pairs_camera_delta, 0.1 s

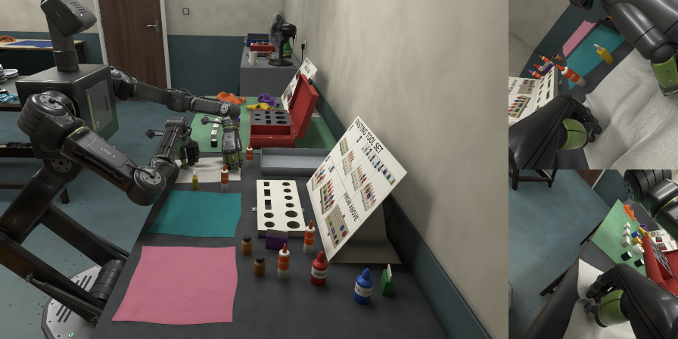R -267 -17 1396, 6 89 44, -1 -45 90, 7, tips 15 36 124, 21 58 125, 4 58 125, -12 58 122, -28 60 109. L -96 -7 1392, 7 90 44, 0 -44 90, 0, tips 15 -66 111, 21 -47 122, 5 -40 118, -13 -58 122, -27 -59 109. Base. Camera 620, 2 -90 -44

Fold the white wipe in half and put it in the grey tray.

R: position x=+1 y=+3 z=+0 rotation rx=-0.2 ry=+0.0 rz=+0.0 grip=-1 thumb thumb_x=+0 thumb_y=-1 thumb_z=+1 index index_x=-1 index_y=-1 index_z=+0 middle middle_x=+0 middle_y=-1 middle_z=+0 ring ring_x=+0 ring_y=+0 ring_z=+0 little little_x=+0 little_y=-1 little_z=+0 | L: position x=+0 y=+3 z=+0 rotation rx=+0.0 ry=+0.0 rz=+0.1 grip=+10 thumb thumb_x=+1 thumb_y=+30 thumb_z=+13 index index_x=-2 index_y=-23 index_z=+6 middle middle_x=-1 middle_y=-14 middle_z=+7 ring ring_x=+0 ring_y=+0 ring_z=+0 little little_x=+0 little_y=+0 little_z=+0 | base forward=+0 left=+0 turn_left=+0.0
